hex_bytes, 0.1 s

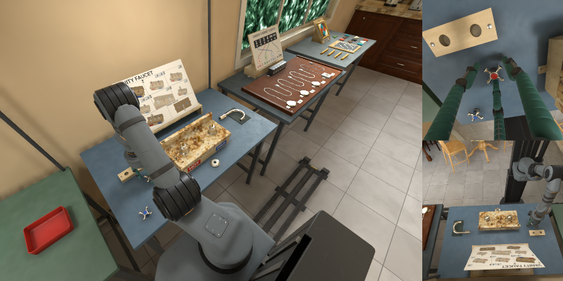R -318 784 467, 0 100 1, 33 0 95, 62. Base. Camera 808, 0 74 67, 100 0 0

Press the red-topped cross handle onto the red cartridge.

800800800800800800844800800800
